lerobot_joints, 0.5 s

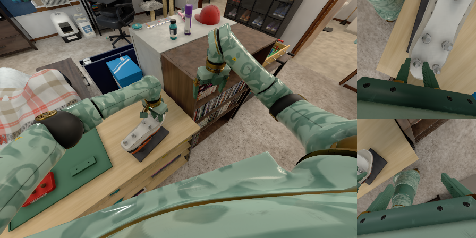R joints 46 38 -33 105 164 164 147, 441 -269 313, 0 0 -100, 0 -100 0, 110. L joints 69 -2 -89 58 98 -95 -142, 474 -33 174, 0 0 -100, 79 62 0, 28. Torso joints 506. Base. Camera 91 -22 711, 53 -17 -83, -31 -95 0
{"right_j1.pos": 45.7, "right_j2.pos": 37.9, "right_j3.pos": -33.4, "right_j4.pos": 104.6, "right_j5.pos": 164.2, "right_j6.pos": 163.8, "right_j7.pos": 146.6, "right_grip.pos": 100, "left_j1.pos": 68.5, "left_j2.pos": -2.1, "left_j3.pos": -89.2, "left_j4.pos": 57.7, "left_j5.pos": 98.0, "left_j6.pos": -95.0, "left_j7.pos": -141.5, "left_grip.pos": 26, "t1.pos": 505.9, "forward.pos": 0.0, "left.pos": 0.0, "turn_left.pos": 0.0}

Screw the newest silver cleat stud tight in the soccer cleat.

{"right_j1.pos": 45.7, "right_j2.pos": 37.9, "right_j3.pos": -33.5, "right_j4.pos": 104.6, "right_j5.pos": 164.2, "right_j6.pos": 163.8, "right_j7.pos": 146.6, "right_grip.pos": 100, "left_j1.pos": 75.6, "left_j2.pos": 5.2, "left_j3.pos": -87.9, "left_j4.pos": 75.2, "left_j5.pos": 107.2, "left_j6.pos": -104.6, "left_j7.pos": -128.8, "left_grip.pos": 62, "t1.pos": 505.9, "forward.pos": 0.0, "left.pos": 0.0, "turn_left.pos": 0.0}
